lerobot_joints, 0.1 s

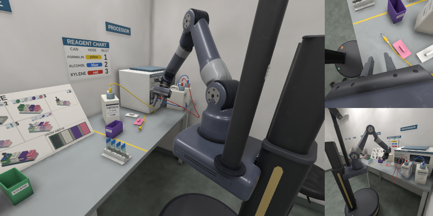R joints 18 45 90 32 65 -145, 469 -20 138, -9 53 -84, 95 29 8, 32. Torso joints 514. Base. Camera -163 557 447, 66 -66 -35, -69 -72 5
{"j1.pos": 18.0, "j2.pos": 45.2, "j3.pos": 90.3, "j4.pos": 32.0, "j5.pos": 65.1, "j6.pos": -145.1, "grip.pos": 29, "t1.pos": 513.6, "forward.pos": 0.0, "left.pos": 0.0, "turn_left.pos": 0.0}

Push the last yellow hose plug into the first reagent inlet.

{"j1.pos": 11.7, "j2.pos": 49.1, "j3.pos": 86.3, "j4.pos": 29.2, "j5.pos": 65.1, "j6.pos": -145.3, "grip.pos": 29, "t1.pos": 513.5, "forward.pos": -0.1, "left.pos": 0.0, "turn_left.pos": 0.0}
